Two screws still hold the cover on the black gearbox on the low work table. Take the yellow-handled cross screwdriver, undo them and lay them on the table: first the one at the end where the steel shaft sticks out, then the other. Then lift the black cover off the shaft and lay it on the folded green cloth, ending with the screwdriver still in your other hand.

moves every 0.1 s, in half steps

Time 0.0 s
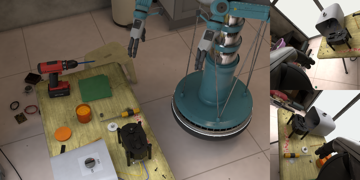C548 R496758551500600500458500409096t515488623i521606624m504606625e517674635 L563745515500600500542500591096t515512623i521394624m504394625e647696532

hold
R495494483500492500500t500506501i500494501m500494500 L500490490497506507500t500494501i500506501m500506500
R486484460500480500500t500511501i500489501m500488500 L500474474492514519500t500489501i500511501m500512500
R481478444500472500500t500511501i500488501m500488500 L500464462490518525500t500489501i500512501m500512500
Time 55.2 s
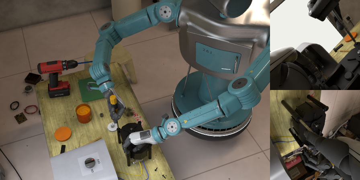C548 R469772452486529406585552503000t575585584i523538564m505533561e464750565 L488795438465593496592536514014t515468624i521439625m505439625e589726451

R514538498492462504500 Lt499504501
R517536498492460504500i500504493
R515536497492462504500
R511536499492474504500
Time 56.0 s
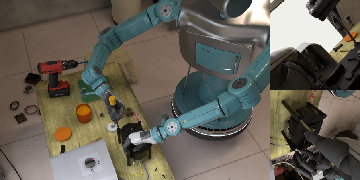C548 R473772452508530405582553524000t575585584i523538564m505533561e464751558 L488795438465593496592536514013t515467624i521439625m505439625e589726451

R499524502493498499500
R496514502496502499500
R496504502496502499500
R496496502496502499500 Lt499503501
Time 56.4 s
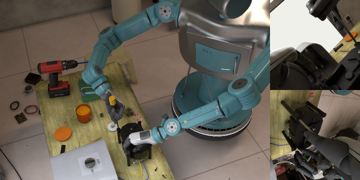C548 R472771452505530405583552521000t575584584i523538565m505533561e464751559 L488795437465594496593535514014t516468625i521439625m505439625e589725450

R496490502496502499500
R495488503497508500500
R486494504499534502500
R475502506502562501500
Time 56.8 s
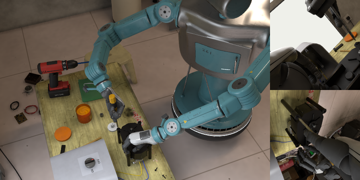C548 R469770453488529405585553505000t575585584i523538565m505534562e463749563 L488795437465594496593535514014t516468625i521439625m505439625e589725450

R476502511500574500500
R480502512500572500500
R483502515500572500500e521534506
R481502518498574499500e540568486 Lt498503500
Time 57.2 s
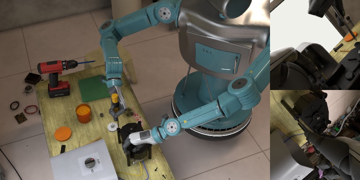C548 R463770456441529424576553462000t575585584i523538565m505534562e464750570 L488795437465594496593535514013t515467625i521439625m505439625e589725450

R480500522498578499500e552584467
R483500525500582500500e560584445
R487500528500584500500e563576428
R493502531500584500500e565564416
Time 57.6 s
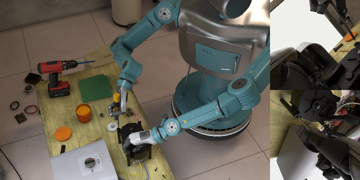C548 R459769464409528468542552425000t575585584i523538565m505534562e476766560 L488795437465594496593535514013t515467624i521439625m505439625e589725450

R498504532501584498500
R503504528503582500500
R509504528503582500500
R514502524503580500500e565516403 Lt499503501
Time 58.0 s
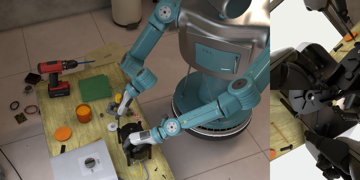C548 R459769472407528524493551414000t575585584i523538565m505534562e488774542 L488795437465594496593535514013t515467624i521439625m505439625e589725450

R513502518501558498500e559512430
R509504508501526498500
R503502500503508500500
R501502498
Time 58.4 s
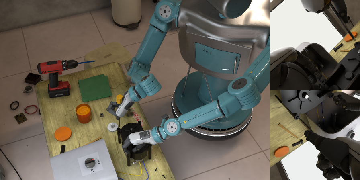C548 R461769474414528542477552418000t575585584i523538565m505534562e496775533 L488795437465594496593535514013t515467624i521439625m505439625e589725450

R498504499501500498500
hold
hold
R494502495504498495500e507502495
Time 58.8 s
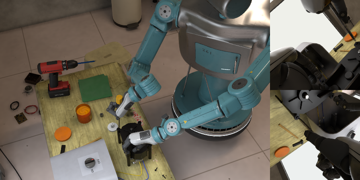C548 R461769474414529542478552418000t575585584i523538565m505534562e496775533 L488795437465594497593535514013t515467624i521439625m505439625e589725450

R482506488507494488500e513502487
R482510488507494488500e513502490
R492512494
R497514500501498498500
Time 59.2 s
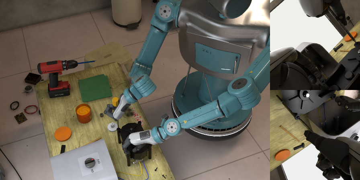C548 R458771473414532540483557419000t575585584i523538565m505534562e498776531 L488795437465594496593535514013t515467624i521439625m505439625e589725451

R499514502502498501500
R500514500505500504500 Lt499504501
R500520500507500503500
R500526503507500503500
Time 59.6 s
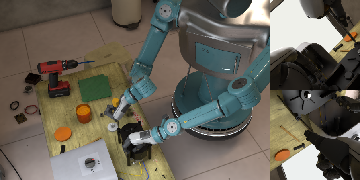C548 R458772472414532540484557419000t575585584i523538565m505534562e498776531 L488795437465593496592535514012t515466624i521439625m505439625e589726451

R500530503509500505500
R500530503
hold
Lt500505501
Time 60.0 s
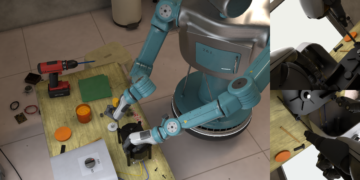C548 R458772472415533540484557419000t575585584i523538565m504534562e498776531 L488796438465593496592536514012t514466624i521439625m505439625e589726451

Lt500506501
R499528502511498509500
R498530493511474509500
R497530482510442510500 Lt500506502
R497532472510420510500
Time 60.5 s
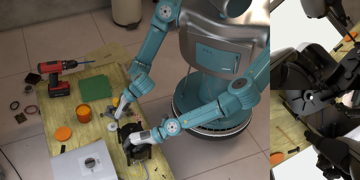C548 R457772470408533522500556417000t575585584i523538565m504533561e496777537 L488796438465593496592536514012t515466624i521439625m505439625e589726451

R499534469508410509500 Lt501506502
R504536467508410509500
R511536468505410509500 Lt501507501
R517536470504410511500
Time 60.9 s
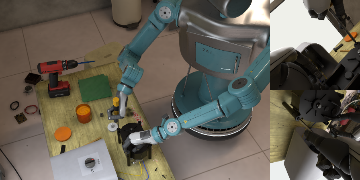C548 R459772460412533465548556433000t576584584i523538564m505533561e483772553 L488795437464593496592536514012t515466625i521439625m505439625e589726451

R520538472502410510500e436442579
R515538481501434508500 Lt500507501
R507536495498466509500 Lt500507501
hold
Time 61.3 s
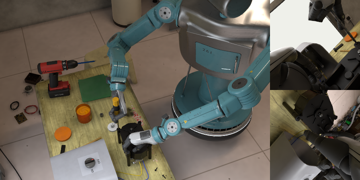C548 R462772455434533433571556458000t576584583i524537563m505533561e473762561 L488795437464593496592536514013t515467624i521439625m505439625e589726451

hold
hold
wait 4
R503536500498488509500
R507538498497468507500
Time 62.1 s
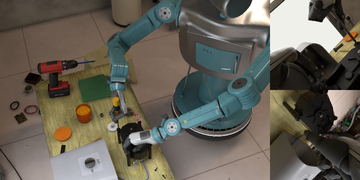C548 R463772454435533432571557459000t576584583i524537563m505533561e472762562 L488795437465593496592536514013t515467624i521439625m505439625e589726451

R516540493497442507500
R522546492497424507500e469456529
R525552494494416508500e481474511
R528552497492414507500e494494488
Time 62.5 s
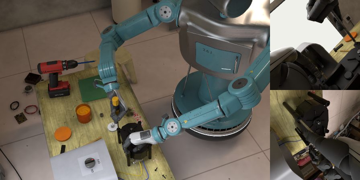C548 R469772452472533410582556495000t575584584i523537564m504533561e465753563 L488795438464593496592536514014t515468624i521439625m505439625e589726451

R530550498492418507500
R523540500491442505500 Lt501505502
R513534500492468504500
hold
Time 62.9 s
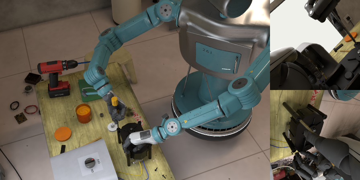C548 R475772451509534406578556527000t575584584i523537564m504533561e464751556 L488795437465593496592536514014t516468625i521439625m505439625e589726451

R500532500 Lt500504501
R500532503490496502500
hold
R499530502
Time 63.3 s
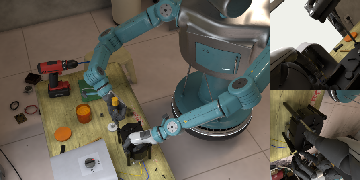C548 R475772451510533406577557528000t575584584i523537564m504533561e464751556 L488795437465593496592536514014t516468625i521439625m505439625e589726451

R500524500494500501500
R499512502496502499500 Lt499504500
R497504500497502497500
R498496499498502499500 Lt499503500
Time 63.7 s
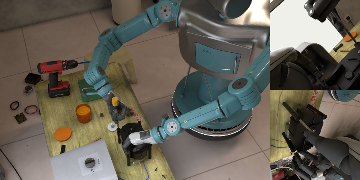C548 R475772451509534406578556527000t576584584i523537564m505534561e464751556 L488795437465594496593535514014t516468624i521439625m505439625e589725450

R501492498499502502500
R496490499499510502500 Lt498503501
R480496499500542500500
R466502504500574500500 Lt498502501
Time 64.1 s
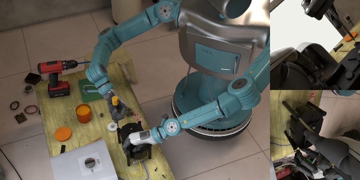C548 R473770451495534406581557516000t576585583i523538564m505534562e464750559 L488795437465594496593535514014t516468624i521439625m505439625e589725450

R462502508500588500500
R467502512500590500500e515522517
R471502517500592500500e532552489
R469500526498596499500e546570465
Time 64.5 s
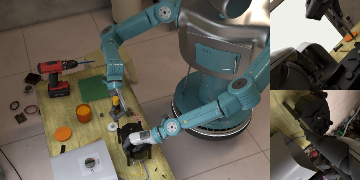C548 R463770454439533428574557464000t576585583i523538564m505534562e466754563 L488795437465594496593535514013t515467625i521439625m505439625e589725450

R469500532498600499500
R477500535500600500500
R487500536502598501500
R497502539502598501500
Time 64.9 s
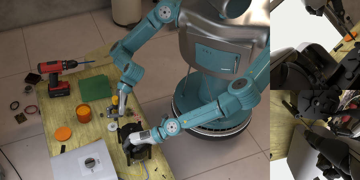C548 R457770463407533484533556424000t576585583i523538564m505534562e477767549 L488795437465594496593535514013t515467625i521439625m505439625e589725450

R501504540501598498500
R508504538501594498500
R511502524503564500500
hold
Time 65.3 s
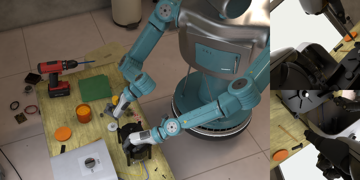C548 R458770473415533540483556419000t576585583i523538564m505534562e487770532 L488795437465594497593535514013t515467624i521439625m505439625e589725450

hold
hold
Lt498503500
hold
hold
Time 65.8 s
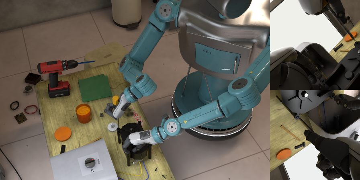C548 R459770473416533543481557420000t576585583i523538564m505534562e487770532 L488796437465594497593535514013t515467624i521439625m505439625e589725450

R500504500 Lt498504501
hold
hold
hold
R495504496500494500500
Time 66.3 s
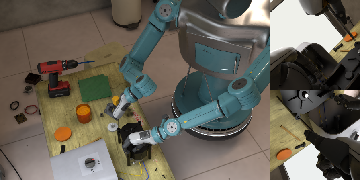C548 R459770473416533543481557420000t576585583i523538564m505534562e487770532 L488795437465594497593535514013t515467624i521439625m505439625e589726450

R493508492500486500500
R495512496 Lt499504501
R498516499502496501500
R500516500503498503500
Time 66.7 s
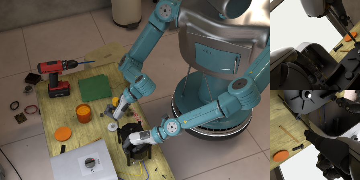C548 R458772472413532537486556419000t576585583i523538564m505534562e487770534 L488795437465594497593535514013t515467624i521439625m505439625e589726450

R500518497506494502500
R496520486506464502500
R493520474504432501500
R497520469503416503500
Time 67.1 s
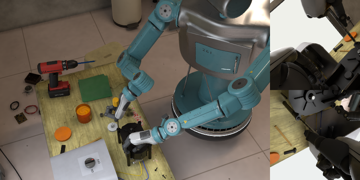C548 R457772468407533514507556418000t576584583i523538564m504534561e483770541 L488795438465593496592535514012t515466624i521439625m505439625e589726451

R505520465503414505500
R510520465503414505500
R512522469502414504500 Lt500505501
R519524469502412504500
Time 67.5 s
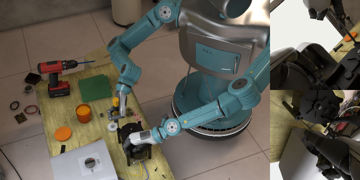C548 R459772459416533457554556437000t576584584i523538564m504534561e471761558 L488796437465593496592535514012t515466624i521439625m505439625e589726450

R525524472502412504500
R528524479500416503500e460432540
R528522487497420503500e473446524 Lt500506502
R528522491496422502500e482466506
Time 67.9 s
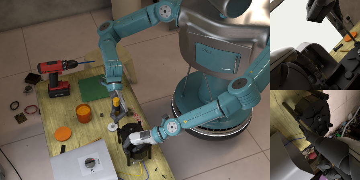C548 R467772452455534417580557480000t576584584i523538564m504534561e462747564 L488795437465593496592536514013t515467624i521439625m505439625e589726451

R529522493496422502500e493490489
R532522495497418500500 Lt500506501
R534522502496414499500
R529518505493434499500
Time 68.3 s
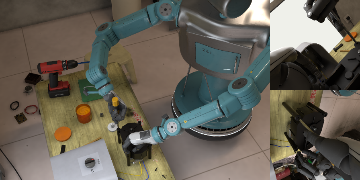C548 R475772451509534406578556527000t576584584i523538564m504534561e461746557 L488795437465593496592535514013t515467624i521439625m505439625e589726451

R516520503494468501500
R506520502494490501500 Lt500506501
hold
hold
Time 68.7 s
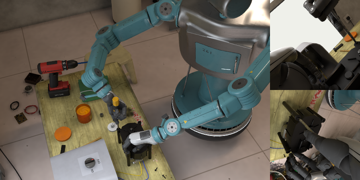C548 R478772451521533408573557537000t576584584i523538564m504534561e462746554 L488795437465593496592536514013t515467624i521439625m505439625e589726451

R500518500
R498512499497500497500
R500506497498500499500 Lt500507501
R501500498498500499500
R497494497498506499500
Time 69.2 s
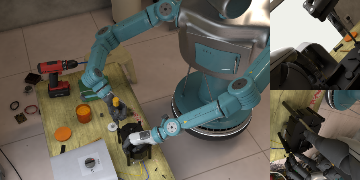C548 R478772451521534408574557537000t576584583i523538564m504534562e462746554 L487795437465594496593535514013t515467624i521439625m505439625e589726450

R483494496498536499500
R470498496500566500500 Lt500506502
R466500501500578500500
R468500505499578502500 Lt499505502
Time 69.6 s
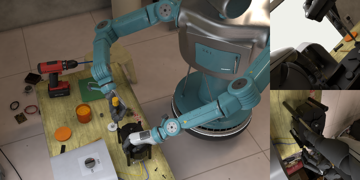C548 R470771451477534409582557501000t576584583i523538564m504534562e460744562 L488795437465593496593535514013t516467624i521439625m505439625e589726450

R471500510497576500500
R472500513498576499500
R471502517500580497500
R471500520500584500500
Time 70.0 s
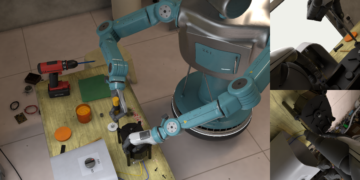C548 R462771455432533435570557456000t576584583i523538564m504534562e462747564 L488795437465594496593535514013t515467625i521439625m505439625e589725450

R473500527500588500500e541574449
R476500532500590500500
R484502536500588500500
R492500535502588501500
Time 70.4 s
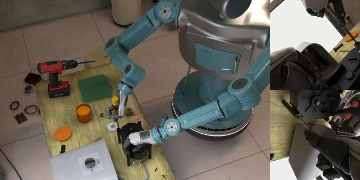C548 R457771464406533487531556423000t576584583i523538564m504534562e471760552 L488795437465594496593535514013t515467625i521439625m505439625e589725450

R497502536503588500500 Lt499506501
R503502538501588498500
R506504528501566498500
R507506511503532500500
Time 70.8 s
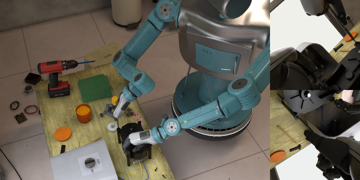C548 R457771472412533535488556418000t576584583i523538564m504534562e480766536 L488795437465594496593535514013t515467625i521439625m505439625e589725450

R502508501
R500512500504502501500
R496512492503478500500 Lt499506500
R496508476503444500500
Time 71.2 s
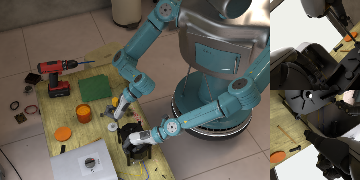C548 R457772470409533527496556418000t576584583i523538564m504534562e480766536 L488795437465594496593535514013t515467624i521439625m505439625e589726450

R498508468502422501500
R502508463502414501500
R508508465502412501500 Lt499506502
R512508466500412500500
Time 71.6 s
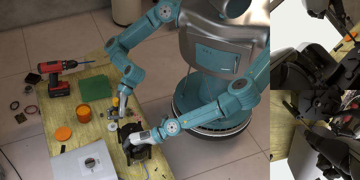C548 R458772460410532470544557430000t576584583i523538564m504534562e471760552 L488796437465593496592535514013t515467624i521439625m505439625e589726450

R518510468500412500500
R524510470502412501500 Lt499505502
R527510476502416501500
R528510481500420500500
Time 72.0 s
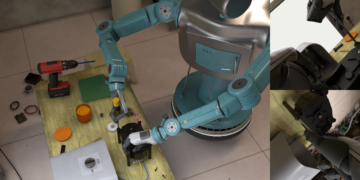C548 R465772453444533424576558469000t576584583i523538564m504534561e462746563 L488795437465593496592535514013t515467625i521439625m505439625e589726450

R527510489498424499500
R526510493498426499500
R528508494498426499500
R531508497498422499500 Lt500506501
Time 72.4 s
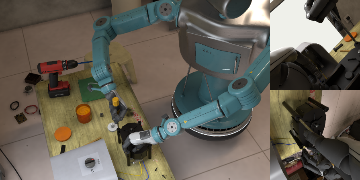C548 R472772450491534406582557512000t576584584i523538564m504534561e459740562 L488795437465594496593535514013t515467625i521439625m505439625e589726450

R534506502497420500500
R526500503497444500500
R509494502498480499500
R488494496500526500500 Lt499506501
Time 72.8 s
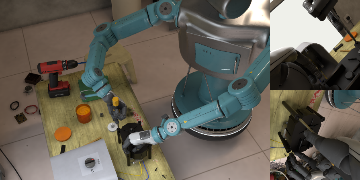C548 R477771451517533407575556534000t576584583i523538564m504534562e460743555 L488795437465594496593535514013t515467625i521439625m505439625e589725450

R471496495500562500500
R464500500500576500500
R468500505500576500500
R472500509500574500500e507510523
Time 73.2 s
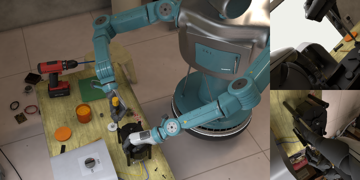C548 R468771451467534412582557492000t576584583i523538564m504534562e458739563 L488795437465594496593535514013t515467624i521439625m505439625e589726450

R473500511498574499500e517536508
R472502516498576499500e521550494
R471500520500582500500
R470498525500586500500 Lt499506501
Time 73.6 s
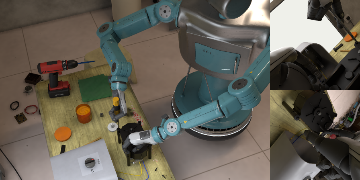C548 R461771456425533442565557449000t576584583i523538564m504534562e462748563 L488795437465594496593535514013t515467624i521439625m505439625e589726450

R473498530500588500500
R481502536500590500500
R491502537502590501500
R495502535503588500500
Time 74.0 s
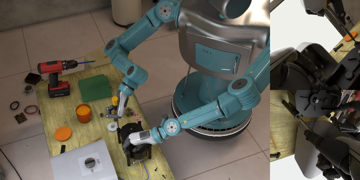C548 R457771465406533497522556420000t576584583i523538564m504534562e471760549 L488795437465594496593535514013t515467624i521439625m505439625e589726450

R502500535503588500500
R508502532503576500500
R506504518503542500500
R501508506
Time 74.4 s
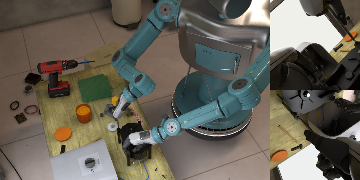C548 R457771472413533536487556418000t576584583i523538564m504534562e479764535 L488795437465594496593535514013t515467624i521439625m505439625e589726450

R500510503502502501500
R501512496502488501500
R495508481503456500500
R494508469503428500500
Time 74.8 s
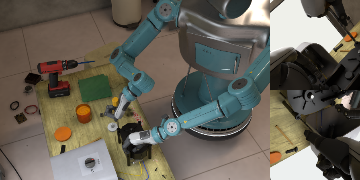C548 R457772469407532518504556418000t576584583i523538564m504534562e477764538 L488795437465594496593535514013t515467624i521439625m505439625e589726450

R499508463503416500500 Lt499506501
R506508464502412501500
R510508465500412500500
R515508469500412500500
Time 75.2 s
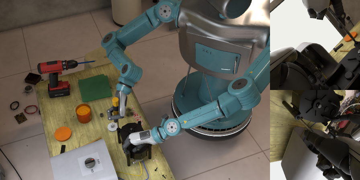C548 R459772459414533461551557436000t576584583i523538564m504534562e467756555 L488795437465593496592535514013t515467624i521439625m505439625e589726450

R522510469502412501500
R527510473502414501500
R528510481500420500500
R526510487498424499500
